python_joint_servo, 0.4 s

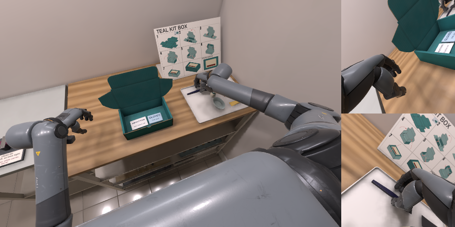R joints 15 61 -34 91 42 -40 31, 600 -402 878, 2 0 -100, 100 3 2, 26, tips 17 25 123, 25 68 125, 6 68 124, -13 40 67. L joints -3 13 -6 123 24 -73 -12, 522 212 962, 14 -5 -99, -89 43 -15, 40, tips 17 -19 123, 26 -75 125, 6 -75 124, -15 -75 121. Torso joints 756. Base. Camera 115 -26 1497, 51 -20 -84, -36 -93 0
right.servo_j([0.258, 1.066, -0.596, 1.586, 0.736, -0.691, 0.536])
right.gripper.move(0.026)
right.move_thumb(0.017, 0.025, 0.123)
right.move_index(0.025, 0.068, 0.125)
right.move_middle(0.006, 0.068, 0.124)
right.move_ring(-0.013, 0.040, 0.067)
left.servo_j([-0.054, 0.234, -0.107, 2.144, 0.415, -1.273, -0.213])
left.gripper.move(0.040)
left.move_thumb(0.017, -0.019, 0.123)
left.move_index(0.026, -0.075, 0.125)
left.move_middle(0.006, -0.075, 0.124)
left.move_ring(-0.015, -0.075, 0.121)
torso.move(0.756)
base.move(0.000, 0.000, 0.000)

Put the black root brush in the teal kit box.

right.servo_j([0.248, 1.047, -0.597, 1.567, 0.713, -0.668, 0.545])
